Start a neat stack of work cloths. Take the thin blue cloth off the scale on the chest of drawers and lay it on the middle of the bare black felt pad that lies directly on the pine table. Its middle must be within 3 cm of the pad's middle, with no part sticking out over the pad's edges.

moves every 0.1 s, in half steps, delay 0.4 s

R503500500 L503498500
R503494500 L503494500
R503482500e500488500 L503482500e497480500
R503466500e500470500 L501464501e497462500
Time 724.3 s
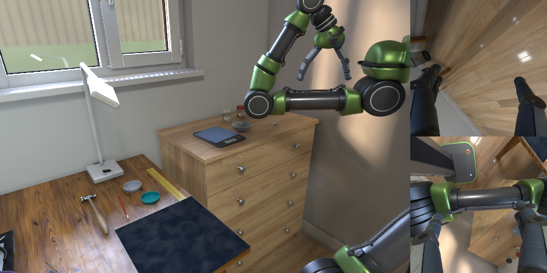C522 R598535462500600500401500517126t500425646i512574647m488574647e548558472 L463683315453588491587545481126t500575645i512426647m488426647e559620335

R504448501e500454500 L501446501e497448500
R504438501e500442500 L501434501e497446500
R504438501e500444500 L503438500e497446500
R501444501e500448500 L501442499e497446500
R501450501e500456500 L501448499e497446500
R501452501e500456500 L500450500e497446500
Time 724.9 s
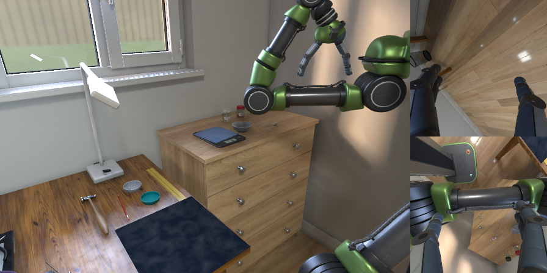C522 R598530462500600500401500517126t500425646i512574647m488574647e548553472 L463678315453588491587545481126t500575645i512426647m488426647e559616335

R503452500e500456500 L501450501e497446500
R503452500e500456500 L501450501e497446500
R503460500e501464499 L503458500e497446500
R503474500 L503472500e497458500
hold
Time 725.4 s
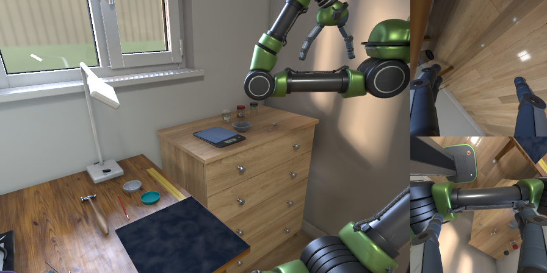C522 R598517462500600500401500517126t500425646i512574647m488574647e548538472 L462664315453588491587545481126t500575645i512426647m488426647e559602335

hold
hold
hold
hold
R500504506503492494500t500506500i500494500m500494500
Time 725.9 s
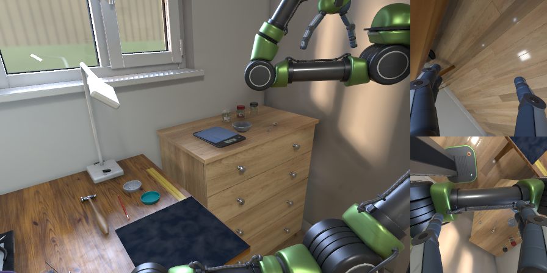C522 R598510462500600500401500517126t500425646i512574647m488574647e548533472 L463658315453588491587545481126t500575645i512426647m488426647e559595335

R494512514507484484500t500512500i500488500m500488500
R480526526513470470500t500511500i500489500m500489500
R468536535520458460500t500511499i500490499m500490499
R455548545524446453500t500511499i500490499m500490499
R444556551528438452500t500511500i500489500m500489500
R432566557530432453500t500512500i500488500m500488500
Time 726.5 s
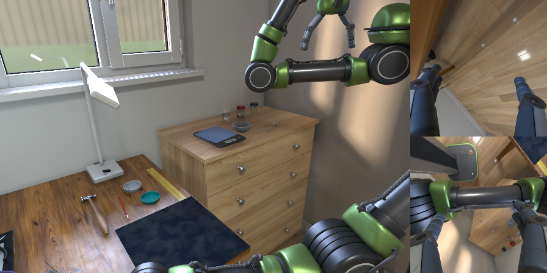C522 R598511463504600502401503513119t500431646i512567647m488567647e548536470 L463658315453588491587545481126t500575645i512426647m488426647e559595335

R422574561528430457500t500513500i500487500m500487500
R413580565524430462500t500512500i500488500m500488500
R407586568518430467500t500512500i500488500m500488500
R404590568513434473500t500512500i500488500m500488500
R404594565507438479500t500512500i500488500m500488500
